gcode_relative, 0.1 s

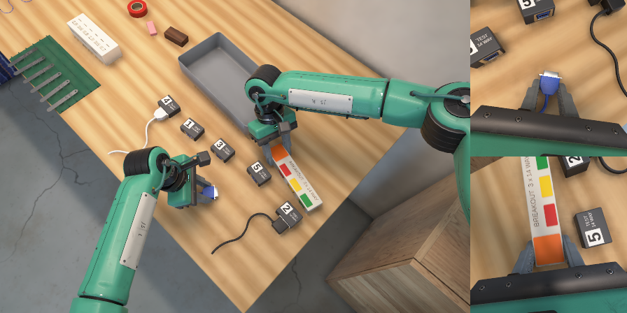R 618 -326 15, -49 9 -87, 18 98 0, 45. L 661 -117 15, -29 -40 -87, -80 60 0, 30. Camera 427 7 799, 30 -28 -91, -65 -76 2

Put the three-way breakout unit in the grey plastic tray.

T1 G91 G1 X0.5 Y-0.1 Z5.0 A0.0 B0.0 C0.0 S34.6
T2 G91 G1 X0.4 Y-0.5 Z4.9 A0.0 B0.0 C0.0 S0.0
